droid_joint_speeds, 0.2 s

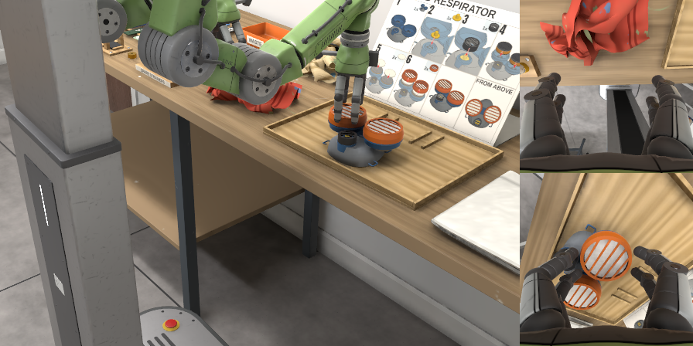R joints -4 -19 69 64 117 152 82, 472 -171 96, 0 1 -100, 78 63 0, 79, tips 19 -48 147, 18 47 147, -18 47 147, -18 -48 147. L joints -9 -55 92 81 106 164 -155, 357 153 146, 0 0 -100, 0 -100 0, 126, tips 18 74 147, 18 -74 147, -18 -74 147, -18 74 147. Torso joints 748. Base. Camera -506 -1108 716, 53 68 -51, 79 -61 0

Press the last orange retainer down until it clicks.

[0.00, -0.02, 0.17, -0.10, -0.11, 0.13, -0.10, 0.37, 0.000, 0.000, 0.000, 0.000, 0.000, 0.000, 0.000, 0.000, 0.000, 0.000, 0.000, 0.000, 0.00, 0.00, 0.00, 0.00, 0.00, 0.00, 0.00, 0.00, 0.000, 0.000, 0.000, 0.000, 0.000, 0.000, 0.000, 0.000, 0.000, 0.000, 0.000, 0.000, 0.000, 0.000, 0.000, 0.00]
